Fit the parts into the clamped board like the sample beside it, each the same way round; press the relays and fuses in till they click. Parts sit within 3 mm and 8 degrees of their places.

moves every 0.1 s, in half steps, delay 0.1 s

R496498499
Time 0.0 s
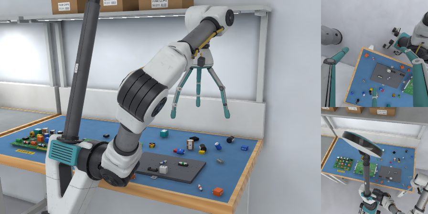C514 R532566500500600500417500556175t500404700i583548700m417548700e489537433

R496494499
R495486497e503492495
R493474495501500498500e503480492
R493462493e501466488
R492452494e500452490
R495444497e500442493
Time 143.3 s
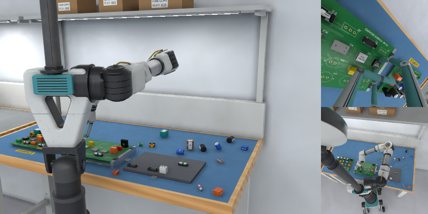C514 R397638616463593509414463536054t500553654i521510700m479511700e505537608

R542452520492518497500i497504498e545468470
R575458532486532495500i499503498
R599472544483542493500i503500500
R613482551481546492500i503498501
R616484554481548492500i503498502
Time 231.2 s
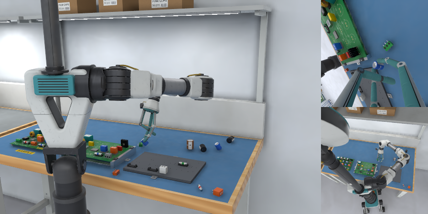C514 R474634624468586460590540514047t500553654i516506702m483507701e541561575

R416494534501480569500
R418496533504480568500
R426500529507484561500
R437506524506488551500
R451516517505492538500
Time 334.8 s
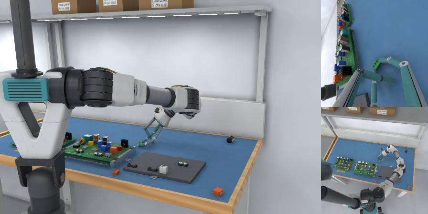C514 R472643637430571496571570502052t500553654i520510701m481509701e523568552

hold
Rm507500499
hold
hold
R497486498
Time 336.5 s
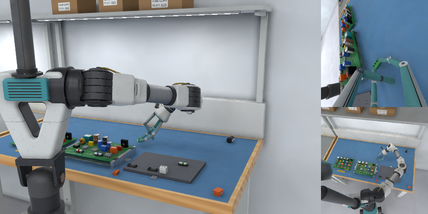C514 R472637637430571496571570503052t500553654i521510702m482509702e525566551

R414450460538484470500
R399442452544480465500
R389440450545478460500
R384442449544476458500e514440490
R384442446542474456500
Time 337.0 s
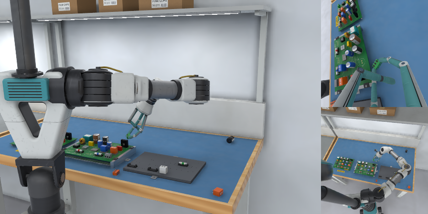C514 R455628630448585510583548529052t500553654i521510702m482509702e532557543

R382446445541474455500
R381460447540472452500
R381476447537472450500
R381490447536472447500
R380500448535472446500e394452618
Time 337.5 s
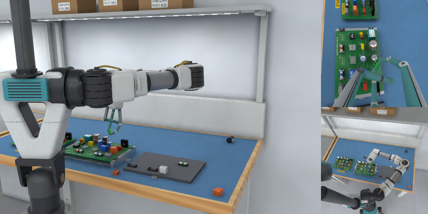C514 R432621619475592529584506554052t500553654i521510702m482509702e528545551

R382510450533472445500e361450630
R382516450530472443500e329460634
R384524449529474440500e298472630
R384526449528474439500
R383530448525474439500
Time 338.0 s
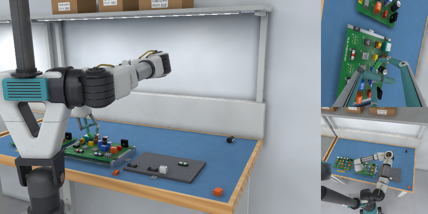C514 R410624610504588548564461566052t500553654i521510702m482509702e496536579

R386530450522476440500
R398530454518480447500e270510530
R417532462512484455500e300496505
R445536474509490470500e360498495
R470540484504494483500e415510492
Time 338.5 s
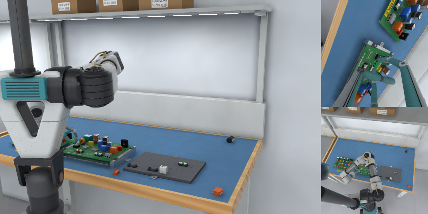C514 R391630602528574561533432566052t500553654i521510702m482509702e446536591

R488532492
R497516498499498497500
hold
hold
hold
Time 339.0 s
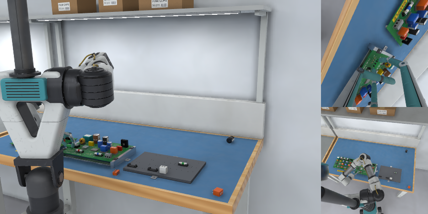C514 R388635601531571563528430566052t500553654i521510702m482509702e435537590

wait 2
R499498497502500501500
R497500498
R495502497502498501500
R495502497502498501500
R497504498
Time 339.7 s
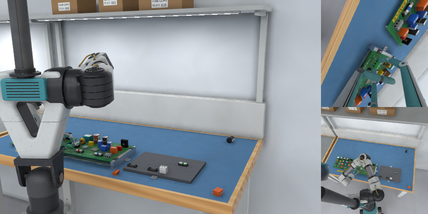C514 R388635601530571564528430565052t500553654i521510702m482509702e434538590

R500504500
R502504501
R502504504
R502504501
R498504499
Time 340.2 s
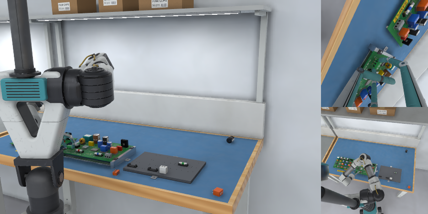C514 R389636602529571564528430565052t500553654i521510702m482509702e435538590

hold
hold
R497500498
hold
hold
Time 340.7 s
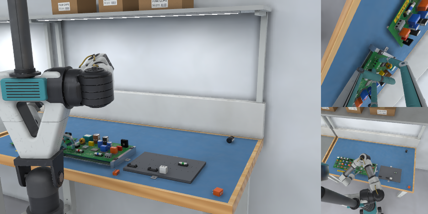C514 R388637602529571564528430565052t500553654i521510702m482509702e435539590

hold
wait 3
R498500499
R498502499
R498504499
R498504499
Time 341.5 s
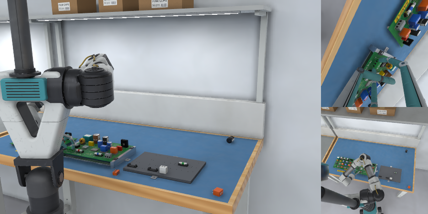C514 R388637602529571564528430565052t500553654i521510702m482509702e434539590

hold
hold
hold
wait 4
Ri506504500m494503500
hold
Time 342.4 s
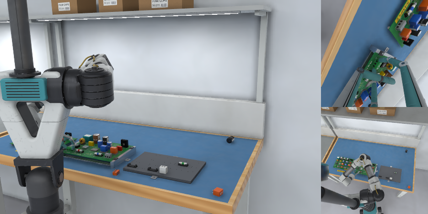C514 R388638602529571564528430565052t500553654i521510702m482509702e434539590

Ri506503500
Ri502501499m496503499
Ri499500499m498502499
Ri499500498m499502498
Ri499501499
hold
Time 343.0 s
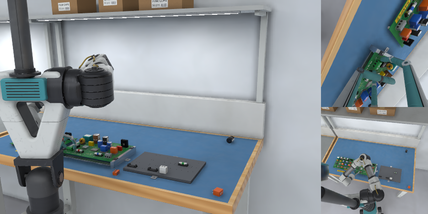C514 R388638602529571564528430565061t500553654i525514700m475514700e434539590

hold
R499470497
R499442497
R497424498
R497430498
R497452498
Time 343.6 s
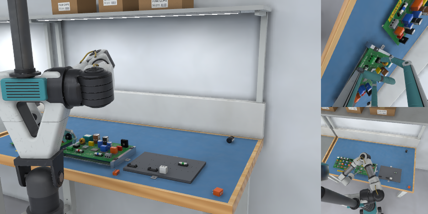C514 R388629602529571564528430565061t500553654i525514700m475514700e436534590

hold
hold
hold
hold
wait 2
B496498500
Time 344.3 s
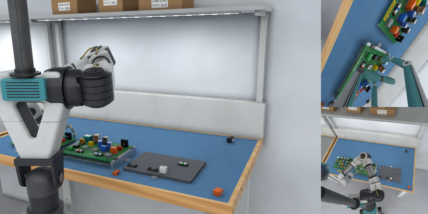C514 R388625602529571564528430565061t500553654i525514700m475514700e437531590

B485493500
B471486500
B460480500
B456477500
B459479500
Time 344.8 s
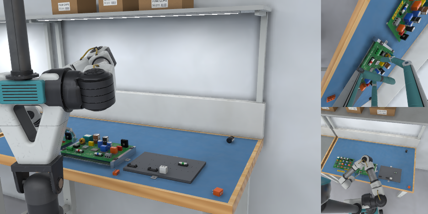C514 R393625588530571564528429565061t500553654i525514700m475514700e441531579

B469484500
B484493499
hold
hold
hold
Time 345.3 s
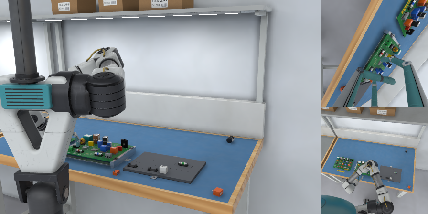C514 R399625577529571564528430565061t500553654i525514700m475514700e447531564

hold
hold
hold
hold
hold
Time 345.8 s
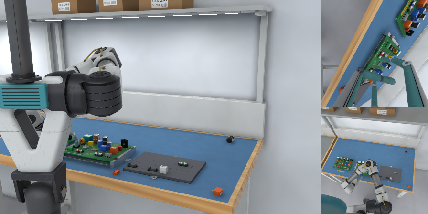C514 R398625577529571564528430565061t500553654i525514700m475514700e447531565

hold
hold
R502472497502506508500e514476497
R508450496504514519500e525448493
R517450493507530539500e554452496
R525468488511542554500
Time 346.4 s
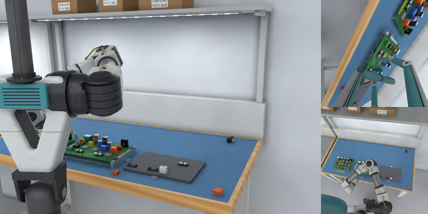C514 R399622577528572564533430564061t500553654i525514700m475514700e449527564

R531486487510552566500
R532492488509556567500
R532494488508558569500
R534498487507558568500
R535502488504560568500
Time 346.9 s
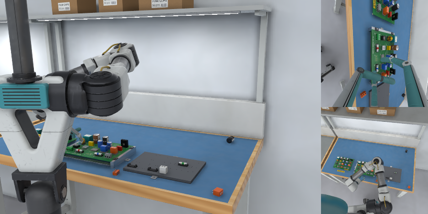C514 R405618574517578560579452539061t500553654i525514700m475514700e467528565

R537504489500560566500
R538504490498562567500
R538504490496562565500
R540506489494564564500
R540506489493564563500
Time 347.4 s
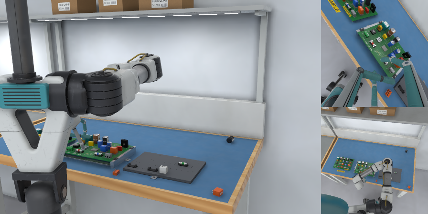C514 R412619572503583556600498498061t500553654i525514700m475514700e491539561

R540506489490564564500
R541506490488564562500
R541508490487564561500
R541508490484564562500
R541510490481564560500
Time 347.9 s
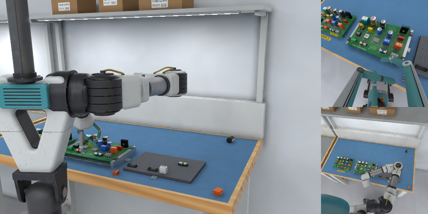C514 R420621570489585551579539452061t500553654i525514700m475514700e515552549

R544510489479564558500
R545512488477564557500
R545512488475564558500
R544512486473562557500
R544514486468562556500
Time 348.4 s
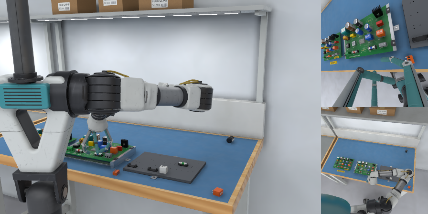C514 R429624567475585546527552419061t500553654i525514700m475514700e535561527

R544514486467562555500
R544516486465562554500
R544516486464562553500
R542518485462562551500
R542516485457560551500
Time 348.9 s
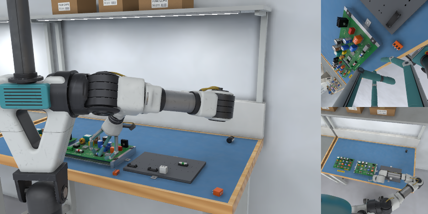C514 R437627564461583540469529410061t500553654i525514700m475514700e548562503

R541518482456560550500
R541518482454560549500
R541520482453558547500
R539520483450558548500
R539520483448556547500
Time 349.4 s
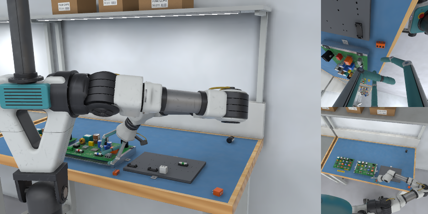C514 R446631561448578534430483431061t500553654i525514700m475514700e554558485

R537518482446556546500
R537518482445554544500
R535518481444552542500
R533518481445550540500
R527516482452542535500
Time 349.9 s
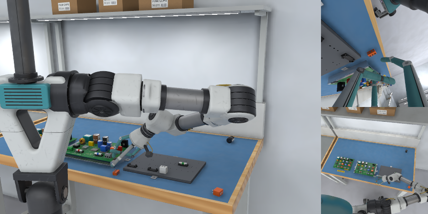C514 R454635557435571528424439478061t500553654i525514700m475514700e555553474

R522514486458534529500
R514516490468526522500
R510522492477518516500
R503518495486510510500
R499508497
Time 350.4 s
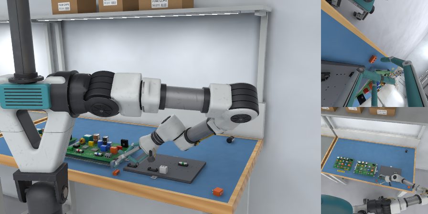C514 R458639554428565524437424516061t500553654i525514700m475514700e555552470

R497500498497502501500
hold
hold
hold
hold
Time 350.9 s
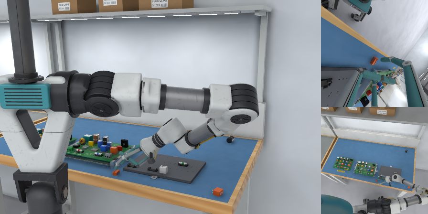C514 R459640553427564524439423520061t500553654i525514700m475514700e555552470

R488508504500502500500
R480520508501504498500
R474528509501506498500
R478528507
R485524504
R492520502
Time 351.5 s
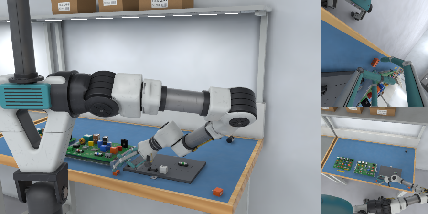C514 R456644555428564526439424522061t500553654i525514700m475514700e555556473

hold
hold
hold
R497498498
hold
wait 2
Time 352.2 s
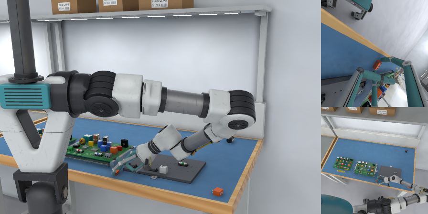C514 R455647555428564526439424522061t500553654i525514700m475514700e555558474

Ri495497501m505497501
hold
Ri494497500m506497501
Ri493496499m507496500
Ri493496499m508496499
Ri493496499m508496498
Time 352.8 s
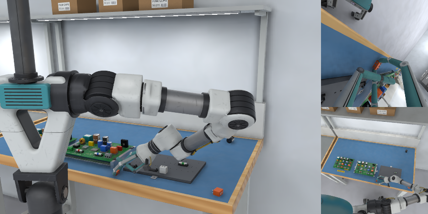C514 R455647555428564526439424522053t500553654i520511701m480511701e555558474

hold
Ri493498499
Rm507498499
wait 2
R498490499
R498478499
R496466499
